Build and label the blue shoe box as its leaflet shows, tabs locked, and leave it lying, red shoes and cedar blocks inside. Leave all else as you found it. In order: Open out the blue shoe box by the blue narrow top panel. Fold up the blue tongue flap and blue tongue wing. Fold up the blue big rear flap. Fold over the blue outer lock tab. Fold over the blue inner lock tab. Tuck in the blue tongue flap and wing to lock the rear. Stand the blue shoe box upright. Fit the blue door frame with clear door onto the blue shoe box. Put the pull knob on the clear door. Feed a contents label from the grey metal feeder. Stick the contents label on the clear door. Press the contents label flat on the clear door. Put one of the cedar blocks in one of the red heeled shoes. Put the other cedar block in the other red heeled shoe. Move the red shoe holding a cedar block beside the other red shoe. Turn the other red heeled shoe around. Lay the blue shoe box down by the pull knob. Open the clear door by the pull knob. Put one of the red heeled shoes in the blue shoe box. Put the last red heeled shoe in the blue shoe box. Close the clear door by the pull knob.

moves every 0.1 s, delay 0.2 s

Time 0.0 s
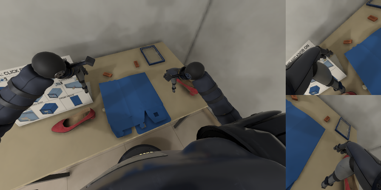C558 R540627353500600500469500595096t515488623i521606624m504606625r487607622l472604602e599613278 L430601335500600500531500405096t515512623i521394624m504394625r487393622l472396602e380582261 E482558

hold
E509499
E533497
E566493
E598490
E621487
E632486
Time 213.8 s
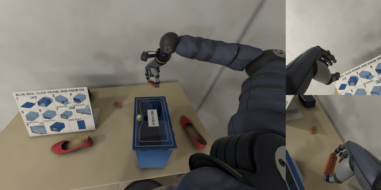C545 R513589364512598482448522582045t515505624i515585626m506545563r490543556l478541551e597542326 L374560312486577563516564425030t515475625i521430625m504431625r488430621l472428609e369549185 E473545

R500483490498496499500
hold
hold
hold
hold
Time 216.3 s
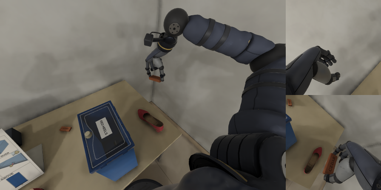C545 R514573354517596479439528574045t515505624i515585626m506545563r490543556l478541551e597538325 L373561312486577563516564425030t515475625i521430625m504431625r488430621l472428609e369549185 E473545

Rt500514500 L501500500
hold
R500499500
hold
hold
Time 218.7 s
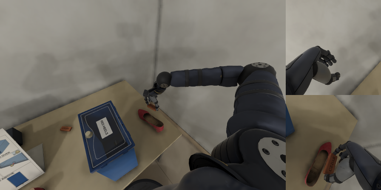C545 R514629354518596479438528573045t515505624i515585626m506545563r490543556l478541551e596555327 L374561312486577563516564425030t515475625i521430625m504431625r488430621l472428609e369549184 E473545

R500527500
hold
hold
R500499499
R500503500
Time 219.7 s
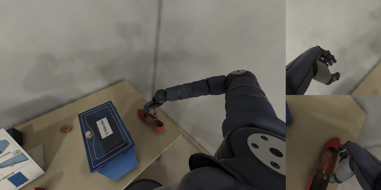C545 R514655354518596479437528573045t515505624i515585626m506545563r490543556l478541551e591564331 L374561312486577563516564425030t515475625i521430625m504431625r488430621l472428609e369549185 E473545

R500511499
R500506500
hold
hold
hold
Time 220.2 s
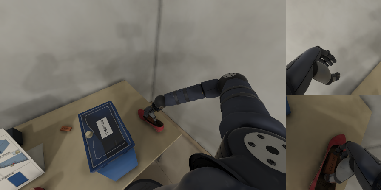C545 R514664353518596479437528572045t515505624i515585626m506545563r490543556l478541551e588567332 L374561312486577563516564425030t515475625i521430625m504431625r488430621l472428609e369549185 E473545

Rt500507500i500494500
Rt500499500i500499500
Rt500498500i500501500
Rt500497500i500503500
Rt500497500i500504500
Rt500496500i500506500m500499503r500499502l500499501
Rt500498500m500499506r500496504l501497503
Rr500499505l500498505
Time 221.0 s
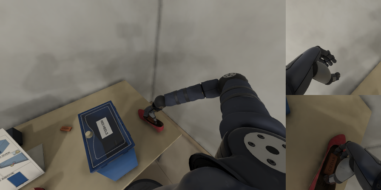C545 R514664353518596479437528572051t515501624i515590626m506545563r490543556l478541551e588567332 L374561312486577563516564425030t515475625i521430625m504431625r488430621l472428609e369549185 E473545

Ri500501500m500500506r500499503
Rm500499505r500501504l500500502
R499490500m500499504r500500504l501500502
R498472502m500500503
R498458503r500500502l501500502
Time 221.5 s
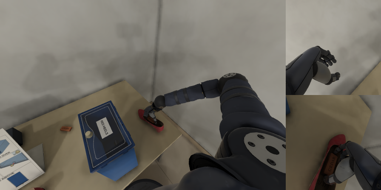C545 R514664353518596479437528572054t515500624i515593626m506544572r490541562l478539556e588567332 L374561312486577563516564425030t515475625i521430625m504431625r488430621l472428609e369549184 E473545

R497454502r500500502l500500502
R498466501r500499501
R499484501r500499501l500500501
hold
hold
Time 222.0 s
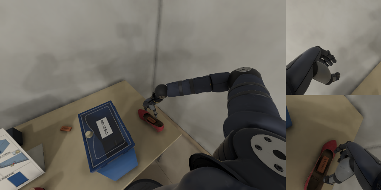C545 R513645355518596480437527572054t515500624i515593626m506544574r490541566l478539559e592560330 L374561312486577563516564425030t515475625i521430625m504431625r488430621l472428609e369549185 E473545

hold
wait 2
Lt500504501i499495502m500503498r500501500
Lt500515502i498483503m501516487r500511495l501505499
Lt500527500i496472500m502523470r501526476l504521489
Lt500531498i495472497m502518461r502528455l507533468
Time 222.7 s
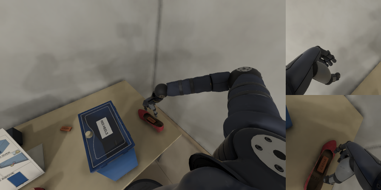C545 R513645355518596479437528572054t515500624i515593626m506544574r490540566l479539559e593560330 L374561312486577563516564425033t515478625i521427627m504434623r488431621l472428609e369549185 E473545

Lt500522497i496482496m502508466r501516457l506526459
Lm501503484r500502474l502510468
Lm500502493r501497491l500501484
Lt501501500m500500496r500499496l500499495
Ll501500498
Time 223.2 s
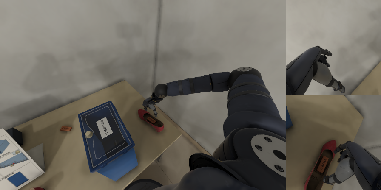C545 R513645355518596479437528572054t515500624i515593626m506544574r490540566l479539559e592560330 L374561312486577563516564425071t514511623i515395624m506456578r490460571l479463568e369549185 E473545

Rt500499500i501502500m500500504r500500501 Ll501500498
Rt500495500i503506500m499502521r500498512l501499504 Lr500500498
Rt501491499i505510499m498522541r499507537l501501526
Rt501490499i505509499m498555544r497539553l497524546 Lr500500499l500499499
Ri503506499m499552527r498565540l491558539
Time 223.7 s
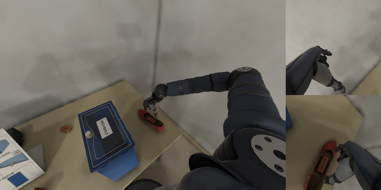C545 R513645355518596479437528572059t514496624i517598626m506544589r490538574l479538562e592560330 L374561312486577563516564425072t515512623i515395624m506456574r490459567l479462561e369549185 E473545

Rm500538507r499550518l492559516
Rm500517500r500526500l497535498 Ll500499499
Rr500512498l501514495
Rm500503500 Ll500500499
R500500500500499500500t500508501i500496501m500496499r500498499l500497502 L500503501499499500500t500496501i500504501
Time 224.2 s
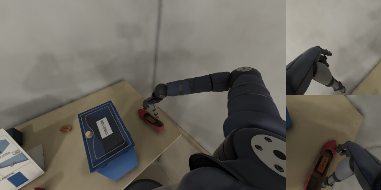C545 R513645355518596479437528572096t515488623i521605624m504605626r488600623l472598605e592560330 L374561312486577563516564425072t515512623i515395624m506456574r490459566l479461560e369549185 E473545

R501500499501493501500t500509501i500489501m500488500r500489499 L499518506496493499500
R501500498502486502500l500498501 L499534511493487498500t500496501i500505501
R501501498502483502500t499504500i501499499m500495500l500498501 L498541514492484497500t500495501i500506501
R501501499502483502500e505497497 L498542515492483497500t500487502i500513502m500500498r500500498l501500498
R501500499502483503500t500507501i500499500m500499500 L497542514492483496500t500496501i500504501m500501500r500501500l501500500
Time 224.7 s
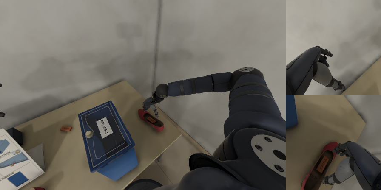C545 R513645354519597484427525563082t516497624i521594626m504595626r488595621l472597606e594560329 L373571315481581555528558424065t516508624i515400625m506456574r490459566l478461559e368548190 E473545

R501499498502483503500t500501500i500497500m500499500 L497542514492484496500t500502499i500496499m500500501r500500501
R502500498501483503500 L497542514492484495500r500500501l500500501e499500543
R502500499501483503500 L498542514492484495500i500496499e501501543
R502500499501484503500 L497541514493484495500e504506544
R501500498501483503500 L497542514493483494500t499500500e506510543
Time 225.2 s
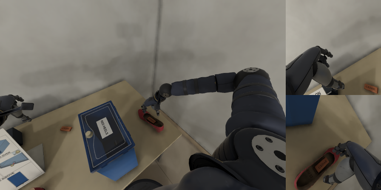C545 R514645354518598493409519536079t515500624i521594625m504594625r488595621l472596607e596559327 L371595322474590535556543429060t516504624i515402625m506456574r490460566l479461559e365548212 E473545

R501501498500483503500 L497542513494483493500e508513541
R501501498500483503500 L496542513494484493500e510514538
R501500498500483503500 L496542514495484493500e512515537
R502500498500483503500e500502500 L496542513495484493500
R502499499500483503500 L496542513496484492500
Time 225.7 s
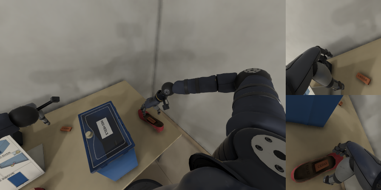C545 R514645353513599499401513506080t515499624i521594625m504594625r488595621l472596607e597559327 L369619329478596515580527446061t515505624i515401625m506456574r490460566l479461560e369553234 E473545

R502500499500483503500 L496542513496484492500
R502501498500482503500 L496543513497484492500
R501500499500482503500 L496541513498484492500
R501500499499483503500 L495541513498484492500
R502500499499483502500 L495539512498485492500
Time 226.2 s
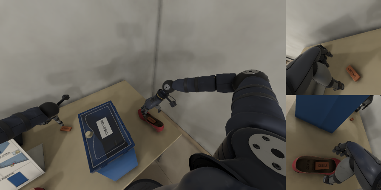C545 R515645352507600502404508473080t515499624i521594625m504594625r488595621l472596607e597561327 L367643336491600503596510472061t515505624i515401625m506456574r490460566l479461560e378565252 E473545

R502501498499483502500 L497524506499491495500
R501500499498483503500e491502506 L499507501
R501500498498483503500 Le500497501
R501500499499484502500
R501500500499491501500
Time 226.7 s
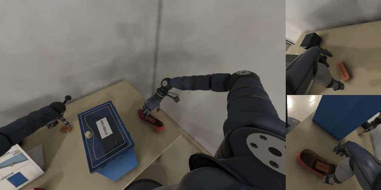C545 R516645352501600501418501443080t515499624i521594625m504594625r488595621l472596607e593563329 L367656339500600500599500489061t515505624i515402625m506456574r490460566l479461560e388576262 E473545

R501500500499497500500
L500500500
hold
hold
hold
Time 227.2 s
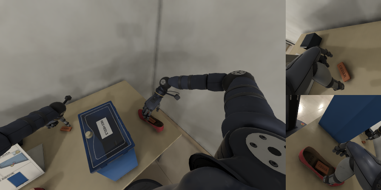C545 R516646351500600500425499434080t515499624i521594625m504594625r488595621l472596607e590564330 L366656339500600500599500489061t515505624i515402625m506456574r490460566l479461560e388576262 E473545

L501518500500497500500
L503535500500494500500
L503534500500495500500
L500522500
L499511499
hold
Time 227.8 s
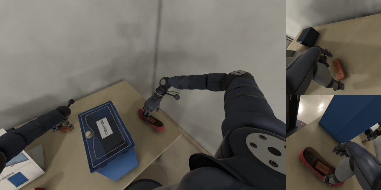C545 R516646351500600500425500434080t515499624i521594625m504594625r488595621l472596607e590564330 L367667339500600500600500495061t515505624i515402625m506456574r490460566l479461560e394583265 E473545

L500499500
hold
hold
hold
Lt500495500i500506500
hold
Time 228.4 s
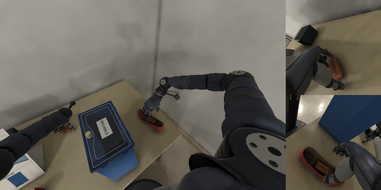C545 R516646351500600500425500434080t515499624i521594625m504594625r488595621l472596607e590564330 L367670339500600500600500495061t515505624i515402625m506456574r490460566l479461560e396585266 E473545

Lt500495500i500505500
Lt500495500i500506500
Lt500495500i500506500
Lt500495500i500505500
Lt500495500i500505500
Lt500498500i500503500
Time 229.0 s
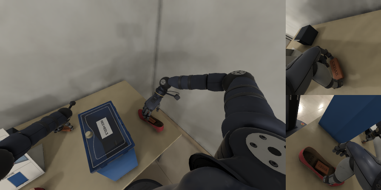C545 R516646351500600500425500434080t515499624i521594625m504594625r488595621l472596607e590564331 L367670339500600500600500495047t515496624i515412625m506456574r490460566l479461560e396585266 E473545

Lt500494500i500508500m500500498r500500498l500500499
Lt501489500i501512500m500500497r500500497l501500497
Lt501488500i501512500m500500497r500500497
Lt501486500i501513500m500500497r500500497l501499497
Lt500486500m500500497r500500497
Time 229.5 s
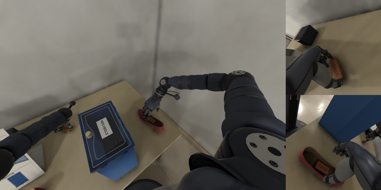C545 R516645351500600500425500434080t515499624i521594625m504594625r488595621l472596607e590564331 L367670339500600500600500495045t515495624i515415625m506456572r490460564l479461558e396585266 E473545

Lm500500497r500500497l500500498
Lt500487500m500500497r500500497l500500498
E507500
Lm500500497r500499497l500499498 E527500
E558500
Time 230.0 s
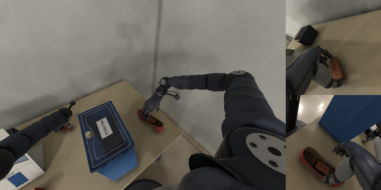C545 R516645351500600500425500434080t515499624i521594625m504594625r488595621l472596607e590564331 L367670339500600500600500495044t515494624i515414626m506456568r490460560l479461554e396585266 E473545

Lm500500497l500499498 E591500
E619500
Lm500499498r500499499l500499499 E638500
E645500
E639500
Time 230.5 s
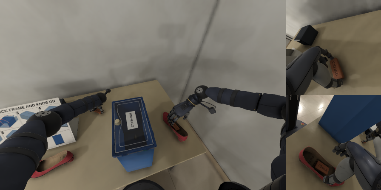C545 R563645335500600500405500470080t515499624i521594625m504594625r488595621l472596607e623564285 L422670384500600500589500455044t515495624i515415626m506456564r490459557l478459551e419585305 E497545

Lr500499499 E622500
E594500
E559500
hold
hold
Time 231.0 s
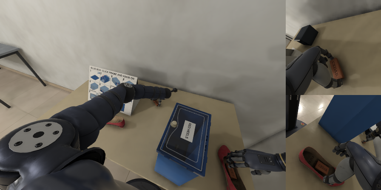C545 R614645272500600500407500536080t515499624i521594625m504594625r488595621l472596607e630564197 L535670399500600500542500409045t515495624i515415626m506455563r490458556l478458551e483585339 E535545

hold
hold
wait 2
L500492500
L500483500
L500479501e493485509
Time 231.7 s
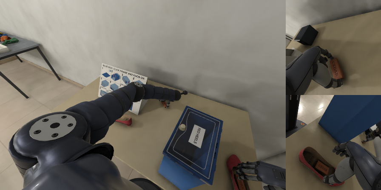C545 R617645265500600500409500542080t515499624i521594625m504594625r488595621l472596607e628564188 L546670396500600500536500407045t515495624i515415626m506455563r490458556l478458551e490585340 E539545

L498479498
L488475489499497499500
L477471479497493499500
L472470475496492499500
L471470474496492499500e463481511
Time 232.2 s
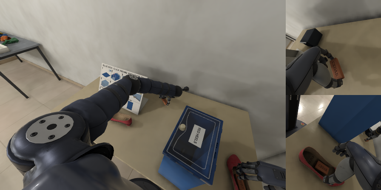C545 R617645265499600500409500542080t515499624i521594625m504594625r488595621l472596607e628564188 L544659394500600500538500407045t515495624i515415626m506455563r490458556l478458551e483577345 E539545

L472469474497492498500e466480509
L472470473497492499500
L471471473496492499500
L470471474496492498500
L467475475496492498500
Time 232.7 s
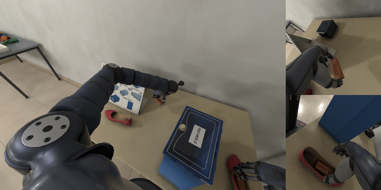C545 R617645265500600500409500542080t515499624i521594625m504594625r488595621l472596607e628564188 L530644381504600495550494413045t515495624i515415626m506455563r490458556l478458551e463567351 E539545

L464480475496492499500e465489498
L461485475497492499500e463491495
L458490476497492498500e459493492
L456496478497492498500
L454501481497492498500
